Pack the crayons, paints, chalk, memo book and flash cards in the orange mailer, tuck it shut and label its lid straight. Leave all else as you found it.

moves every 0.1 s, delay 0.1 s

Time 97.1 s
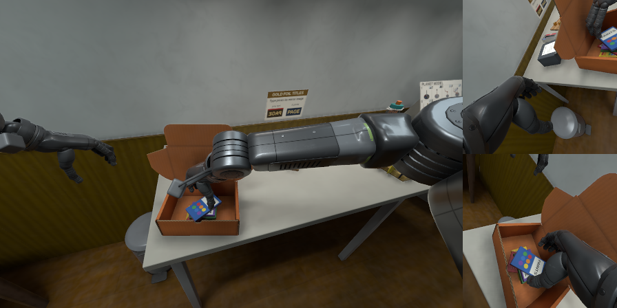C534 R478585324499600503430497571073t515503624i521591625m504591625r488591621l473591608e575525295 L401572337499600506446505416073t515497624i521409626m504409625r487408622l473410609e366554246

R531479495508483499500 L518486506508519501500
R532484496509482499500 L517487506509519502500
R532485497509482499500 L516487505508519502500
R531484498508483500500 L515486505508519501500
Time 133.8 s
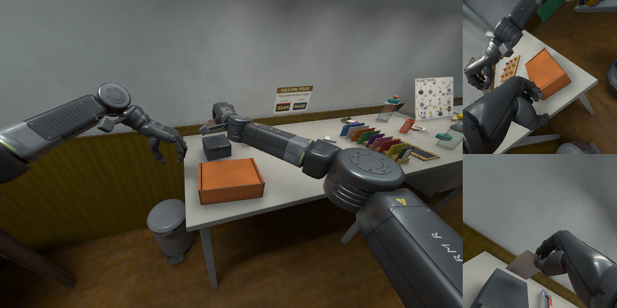C535 R482563406474567570477426563000t515542623i522553625m504553625r488549621l472551609e559550303 L449576354502600501401502484036t515479625i521428625m504428625r488427622l472425610e394542284

R517500444506506501500e543511495 L548496505e527494518
R518499443506507501500e536508493 L545510505
R515501443506507501500e529508493 L528514503
R513501443506507501500e523509494 L511506500500500500500
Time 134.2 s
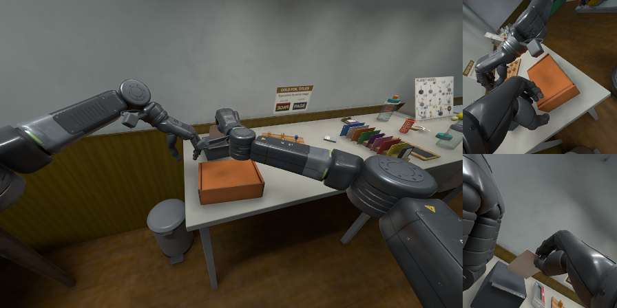C535 R487563388479562576482421559000t515542623i522553625m504553625r488549621l472551609e573554302 L463576356501600501401501485036t515479625i521428625m504428625r488427622l472425610e401540289

R513502444506507501500e518509495
R514502443506507500500e515508495
R515501444506507500500e511507496
R515501447506506500500e508507497
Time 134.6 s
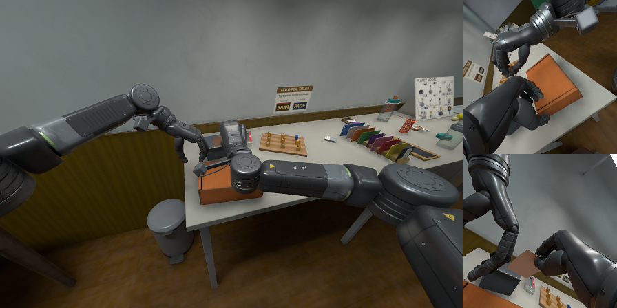C534 R494564364487554583489416553000t515542623i522553625m504553625r488549621l472551609e583558299 L466578356501600500401502485036t515479625i521428625m504428625r488427622l472425610e403541290

R510501465504504500500e503505499
hold
R501500497500501500500
L500499499
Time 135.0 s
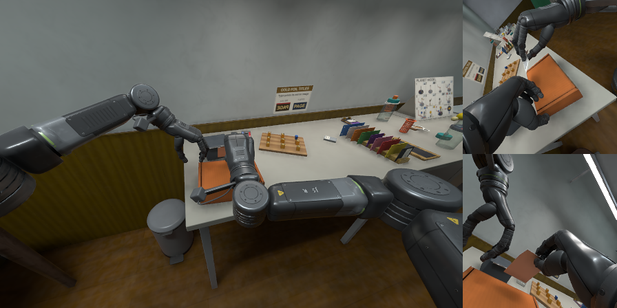C535 R497564353491550586492413549000t515542623i522553625m504553625r488549621l472551609e584559299 L466577356501600500401502485036t515479625i521428625m504428625r488427622l472425610e403541290

hold
hold
R500511498
R500523497500501501500
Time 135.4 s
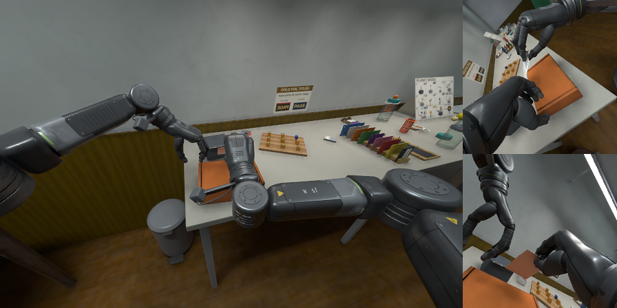C535 R497564353491550586492413549000t515542623i522553625m504553625r488549621l472551609e583560299 L466577356501600501401502485036t515479625i521428625m504428625r488427622l472425610e403541290

R500527495
R501522492e499512499 L504499500
R502519488e501509498 L520498505
R503519485e501510498 L538498509
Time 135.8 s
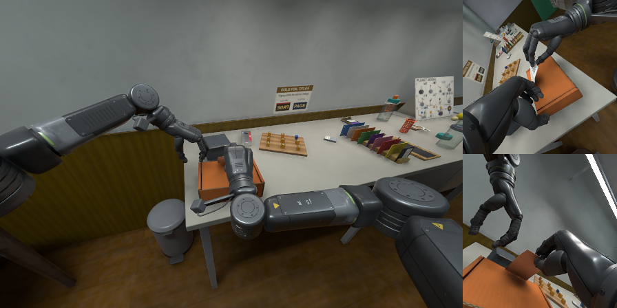C535 R497573351491550586493413550000t515542623i522553625m504553625r488549621l472551609e583565298 L466577357502600500401502485036t515479625i521428625m504428625r488427622l472425610e403541290

R503521485t500509497i499490496 L551498512
R503519488 L553499513
R502515491 L550504513
R501511494 L544511511
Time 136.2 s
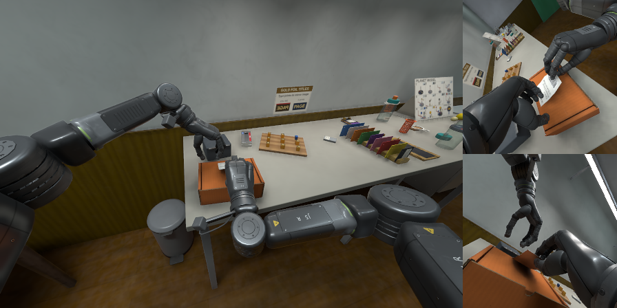C534 R498581347491550586493413550000t515542623i522552625m504553625r488549621l472551609e583570298 L483577361501600500401501485036t515479625i521428625m504428625r488427622l472425610e417540296

R500506496 L528521506
L513526501e509512504
L501525499e498511501
R499499499 L499518498e498510502
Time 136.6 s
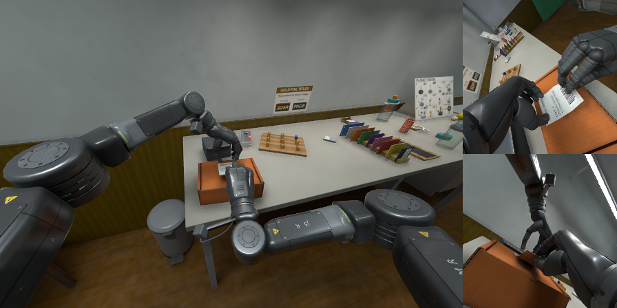C534 R498584345491550586494413550000t515542623i522552625m504553625r488549621l472551609e582572297 L495585365501600500401501485036t515479625i521428625m504428625r488427622l472425610e427544300

L499511498e499507501
hold
hold
Rt501511496
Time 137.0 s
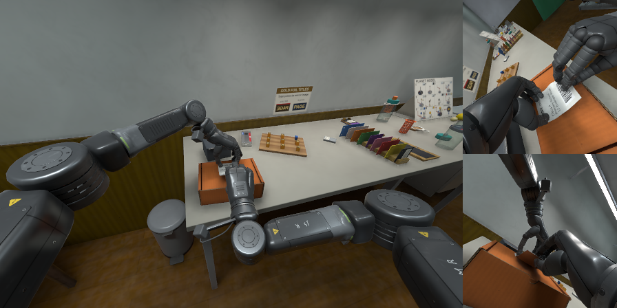C534 R498585346491550586493413549000t515542623i522552625m504553625r488549621l472551609e583572298 L495589365501600501401501485036t514478624i521428625m504428625r488427622l472425610e427546300

Lt501500500
hold
hold
R500498500
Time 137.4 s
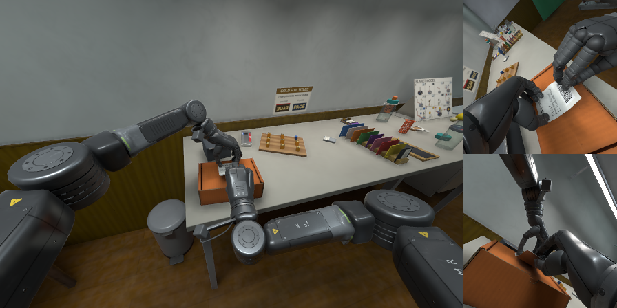C534 R498585346491550586493413550000t515542623i522552625m504553625r488549621l472551609e583572298 L495589365501600501401501485036t514479624i521428625m504428625r488427622l472425610e427546301

Lt502500501m500499500
hold
hold
Rt500505498i499495498m500498499
Rt499500500i500499500m500499500
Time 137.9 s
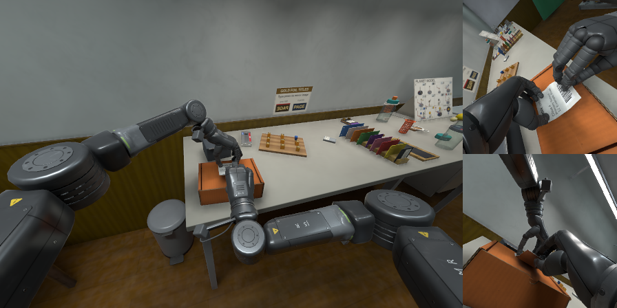C534 R498585346491550586493413550000t515542623i522552625m504553625r488549621l472551609e583572298 L495589365501600501401501484036t515479624i521428625m504427625r488427622l472425610e427546301

Rt500499500i500501500m500501500r500501500l500501500
Rt500498500i500502500m500502500r500502500l500502500
Rt500498500i500502500m500503500r500503500l500503500
Rt500497500i500503500m500503500r500504500l500504500
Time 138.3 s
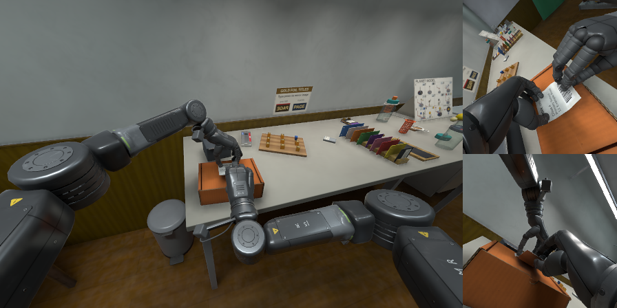C534 R498585346491550586493413550000t515541623i522554625m504554625r488550621l472552609e583572298 L495589365501600501401501484036t515478625i521428625m504427625r488427622l472425610e427546301

Rt500491500i500508500m500508500r500512500l500510500
Rt500489501r500512501l500509500
Rt500489501l500507500
Rt500492500i499503500l500505500 Lt502501500
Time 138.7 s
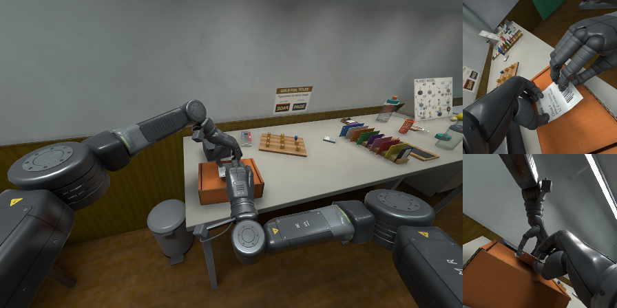C534 R498585346491550586493413550013t515533624i522560625m504561625r488560621l472561609e583572298 L495589365501600501401501485036t515479625i521428625m504427625r488427622l472425610e427546301

Rt500495500
hold
hold
Rt499501500
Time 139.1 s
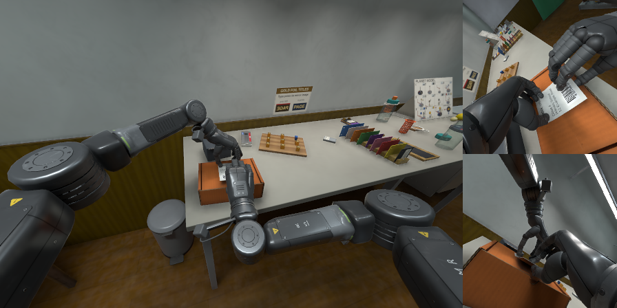C534 R498585346491550586493413550023t515525624i521563625m504563625r488564622l472566609e583572298 L495589365501600501401501485037t515479624i521428625m504427625r488427622l472425610e427546301

Rt499502500
Rt499503500 Lt503500500
Rt499503501 Lm500501500
R500498498t499503501
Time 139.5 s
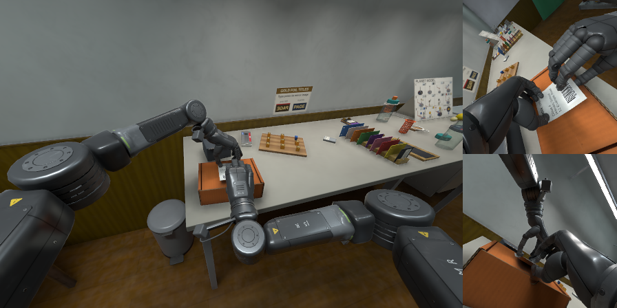C534 R498585346491550586493413550021t515527624i521563625m504563625r488564622l472566609e583572298 L495589365501600501401501485037t515479624i521428625m504427625r488427622l472425610e427546301

R500498497
R500498495t499502500
R501499494
R501499493 Lt502500501
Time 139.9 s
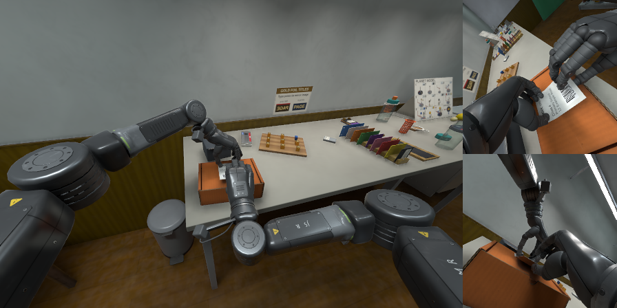C534 R498584345491550586493413550019t515529625i521563625m504563625r488564622l472566609e583572298 L495589365501600501401501485036t516479624i521428625m504428625r488427622l472425610e427546300

R501499492e501498501
R502499489t500501499 Lt499500501m499499501
R502499486 Lt497501501
R502498483 Lt495502501
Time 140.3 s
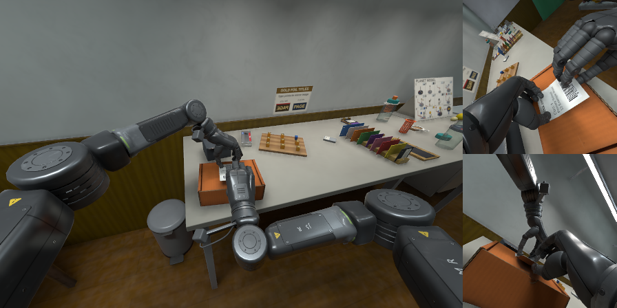C534 R498584342491550586493413549018t515530625i521563625m504563625r488564622l472566609e583572298 L495589365501600501401501485034t520477624i521428625m504428625r488427622l472425610e427546300

R502498482 Lt494504501m500499500
R501498486 Lt492505501
Lt491506501
Lt491506500
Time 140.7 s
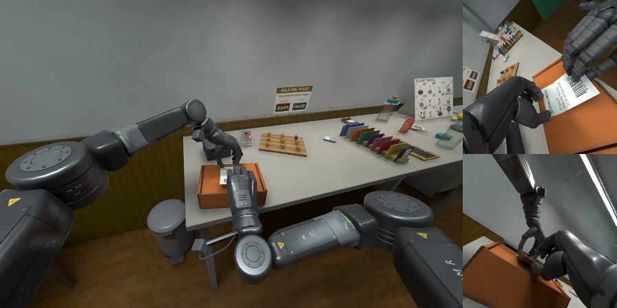C534 R499584337491550586494413549018t516530625i521563625m504563625r488564622l472566609e583573297 L495588364501600500401501484033t520475624i521428625m504427625r488427622l472425610e427546300

Rt499499500 Lt493505500
Lt494505500
hold
Rt500499500 Lt495504500
